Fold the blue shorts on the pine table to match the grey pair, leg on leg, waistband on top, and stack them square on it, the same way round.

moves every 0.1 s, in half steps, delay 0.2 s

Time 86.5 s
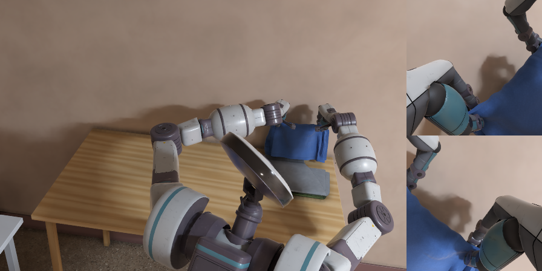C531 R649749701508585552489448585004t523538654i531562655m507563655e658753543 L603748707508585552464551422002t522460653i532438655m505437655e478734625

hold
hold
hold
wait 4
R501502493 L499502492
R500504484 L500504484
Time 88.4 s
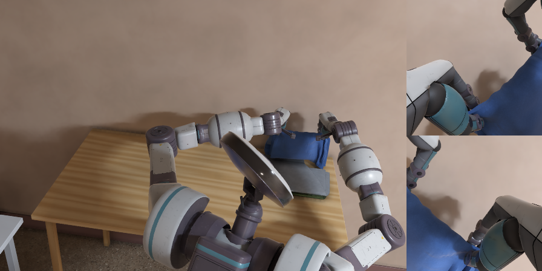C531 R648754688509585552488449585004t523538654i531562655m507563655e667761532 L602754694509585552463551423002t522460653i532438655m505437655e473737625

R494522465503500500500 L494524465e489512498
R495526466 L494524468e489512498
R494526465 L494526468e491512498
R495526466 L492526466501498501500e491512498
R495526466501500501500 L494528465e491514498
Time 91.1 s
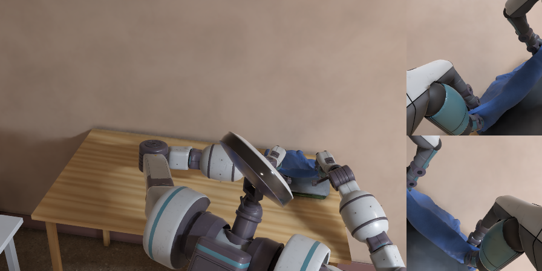C531 R644781656509582556488445582004t523538654i531562655m507563655e677787500 L597781662509582556464555425002t522460653i532438655m505437655e466751622

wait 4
R500504494 L500504494
R499510489 L498510490
R498514485 L498516485
R497514482 L497516482
R496516480501500501500e506508478 L497518479
R497520479 L497518479
R497520479 L496518480503500500500
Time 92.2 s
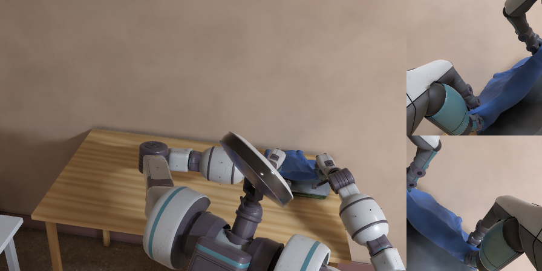C531 R643784652509582557488444582004t523538654i531562655m507563655e678789496 L596784658509582556464556425002t522460653i532437655m505437655e466753622

R496518480501500499500 L496518480e499506499
R496514483 L497516482e501506499
R496512486503500500500 L498512485e501504499
R499506492 L499508492500500500500e500504500
hold
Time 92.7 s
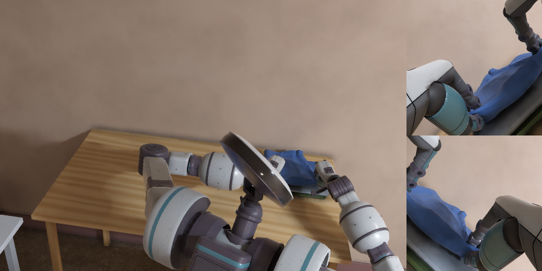C531 R642788648509581557488444582004t523538654i531562655m507563655e678792491 L596788654509581558464557426002t522460653i532437655m505437655e466755621

L500500500
hold
hold
hold
hold
hold
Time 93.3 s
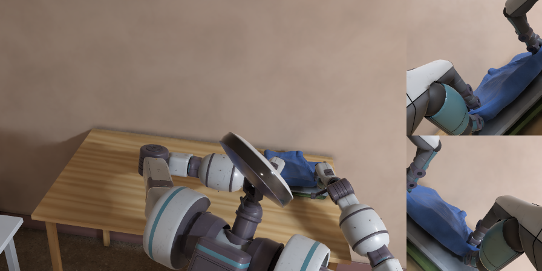C531 R642789647509581558488443581004t523538654i531562655m507563655e678793491 L596789654509581558464557426002t522460653i532437655m505437655e466755621

Rt501529490i497484493m499492495 Lt502473491i497517493m501508496
Rt500512496i498504500m499506499 Lt500490496i498497500m500494498
R501500499t499494499i499518501m499519500 L499498499503500500500t499509500i498482501m500481500
Rt499486500i501526500m500524500 Lt499516500i499473500m500476500
R500498497t499481500i501525498m500521499 L497498497t500518500i499474497m501479499
Rt500488500i500514498m500513499 L498496496t500510500i499484498m500488500
R500498497t500496500i500504499m500505500 Lt500503500i499495499m500495500
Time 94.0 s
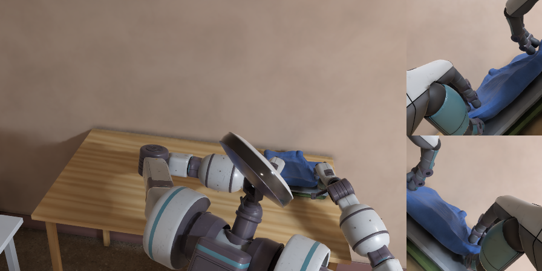C531 R642789647509581558488443581038t521528653i530587655m506586654e678793490 L596788653509580559464558427039t521473653i530414655m506414654e466756621

R501498496500498500500t500501500 L501496496
R498496493 L501498493t500499500
R498496490 L499496489
R496496486 L496496486
R498496485 L495496485
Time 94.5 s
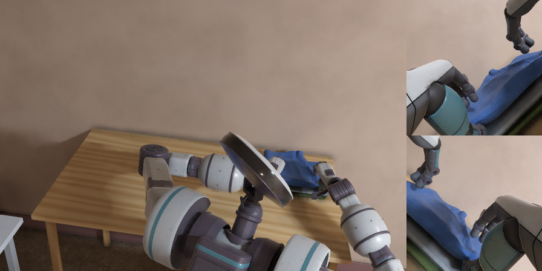C531 R642788646508581558488443581046t521525653i530591654m506591654e679792489 L595788652509580559464558427046t521475653i529409654m506409654e466756621

R496496483 L496496483499500501500
R496496480497500500500 L497496479
R496496475 L497496476e504494501
R495496472 L495496472
R495496469 L494494471497500500500
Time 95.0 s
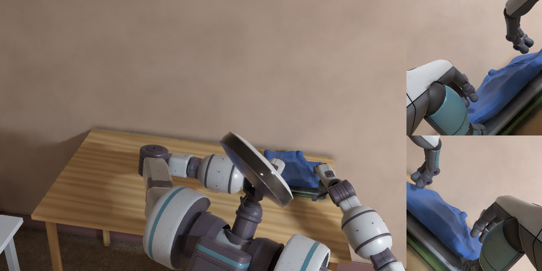C531 R641787641509581557488444582045t521525653i530591654m506591654e680792486 L595787647509581558464557426046t522475653i529409654m506409654e466755621

R494496471497500500500 L495496469
R495494472 L495494472497500500500
R496492475496500502500 L497492473497500500500
R496488475496500502500 L497490473496500502500e504492504
R496486475494500500500 L496488475496500502500e507488504
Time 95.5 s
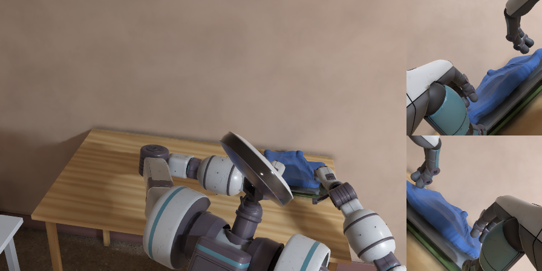C531 R640786633508582556488445583045t521525653i530591654m506591654e682792481 L593785640509582557464556425046t522475653i529409654m506409654e467756621

R496484475494500500500 L496484475496500502500
R496482478494500500500 L496482478493500502500
R496480480493500502500 L497480482493500502500
R496478483493500502500 L499480483493500502500
R499476486492500501500 L498476485492500501500
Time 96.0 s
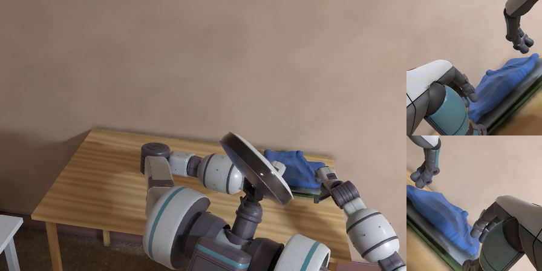C531 R639782627508585552488449585045t521525653i530591654m506591654e685788479 L592781634508585553463552423046t522475653i529409654m506409654e468753622

R499476486490500502500 L498474487490500502500
R499472489490500502500e513468509 L498472490490500502500
R498472490490500502500 L499472492492500501500
R498482496 L498482493494500500500
hold
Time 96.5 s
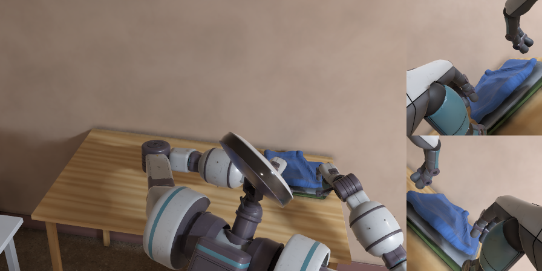C531 R639776624507589546489455589045t521525653i530591654m506591654e688781481 L592775630508588546463546419046t522475653i529409654m506409654e469750623

hold
hold
hold
R503490500497500500500t500496500i500504500m500504500 L499490501496500502500t500504500i500496500m500496500
R506480500493498502500t500492500i500507500m500508500 L497480503493500502500t500508500i500493500m500492500e495480503
R507470501490498502500t500489500i500510500m500510500 L495472506490502502500t500511500i500490500m500490500
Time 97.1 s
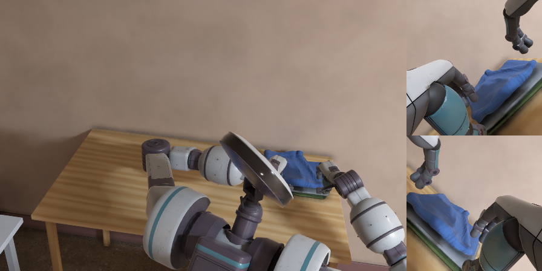C531 R639775623507589545489456589045t521525653i530591654m506591654e688780482 L592774630507589545462544419046t522475653i529409654m506409654e469750623

R509468502487498502500t500488500i500511500m500511500 L492470506489502504500t500512500i500489500m500489500
R509466505486498501500t500488500i500511500m500511500 L491468508486502504500t500512500i500489500m500489500
R512466505485498502500t500488500i500511500m500511500 L491466510485502502500t500512500i500489500m500489500
R515464508485498502500t500489500i500511500m500511500 L491462513485502502500t500511500i500489500m500489500
R515462508483498504500t500489500i500511500m500511500 L489462512485502502500t500511500i500489500m500489500
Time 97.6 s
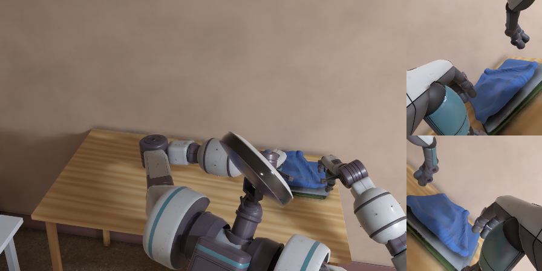C531 R641768624505593536488465593077t521509653i530607654m506607655e689772488 L590767631506593536460535415077t521491653i530393654m506393655e467744623

R516462509482498503500t500489500i500509500m500511500 L488464513483502504500t500511500i500491500m500489500e484474500
R518464510482498503500t500491500i500507501m500511500 L487466515480504504500t500510500i500489500m500489500
R521464513482496503500t500489499i500508500m500511500 L487464521480504504500t500511499i500493501m500489500
R521466513482496503500 L487466521480502504500
R524466516482498503500i500506499 L486466525482502503500i500497499
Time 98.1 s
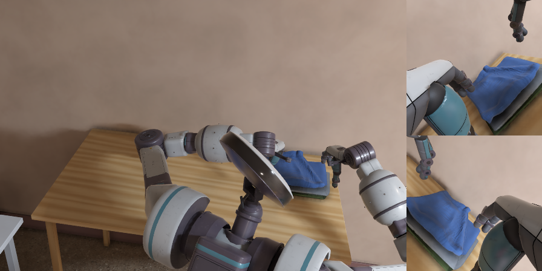C531 R645759625502598521487479597110t521492653i530622655m505624655e689762497 L587758633504598521457521412113t521508653i530375654m506375655e463739623

R525466520482498503500 L485468526482502503500
R525468523482498503500 L483468531482504503500
R524470524482496503500 L485472532483504504500
R524472524482496503500 L485474532483502504500
R526472525483498501500 L485476532483502504500e497484500
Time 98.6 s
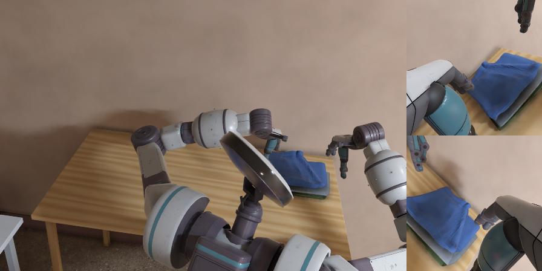C531 R651750629500600505484495599119t521486652i530628654m505630655e686752508 L583750639501600505455505411119t521514652i530374655m506370655e461735622

R526476525486498501500e485454541 L486476533483502504500e497484500
R524478524486498501500 L486478533485502502500e497486500
R525480523486498501500 L486482531487502502500
R523484523487498502500 L486486531487502502500
R520486523490498502500 L489488528489502504500
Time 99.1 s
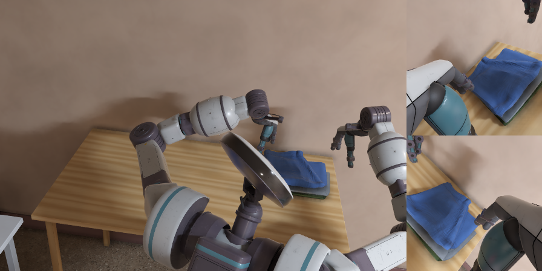C531 R657744635498600490481509598119t521486652i530628654m505630655e682741519 L579744647498600490453491412119t521514652i530374655m506370655e461732622

R518490519492500501500 L490490523490502502500
R512494511496500499500 L495492512
L498496506
hold
hold
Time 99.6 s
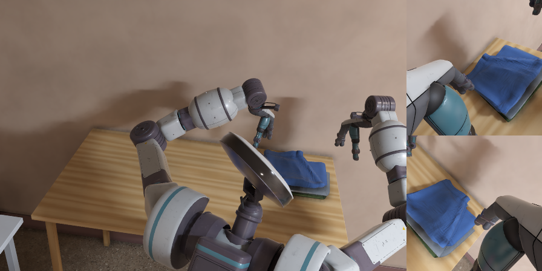C531 R661742639497598483480516597119t521486652i530628654m505630655e678736524 L577742652497598483452483414119t521514652i530374655m506370655e461731622

hold
L500502500
hold
hold
hold
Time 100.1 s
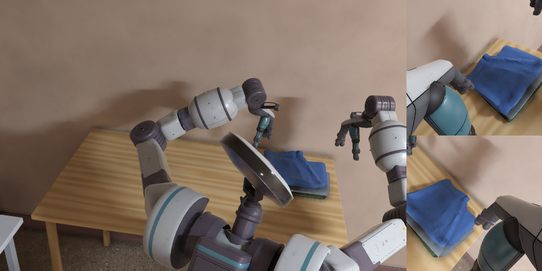C531 R661742639497599483480516597119t521486652i530628654m505630655e678737524 L577742652497599483452484414119t521514652i530374655m506370655e461731622

hold
hold
hold
hold
hold
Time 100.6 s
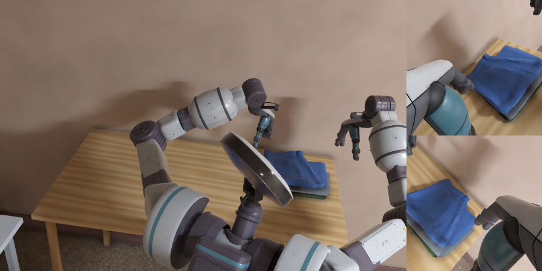C531 R661742639497599483480516597119t521486652i530628654m505630655e678737524 L577742652497599483452484414119t521514652i530374655m506370655e461731622

hold
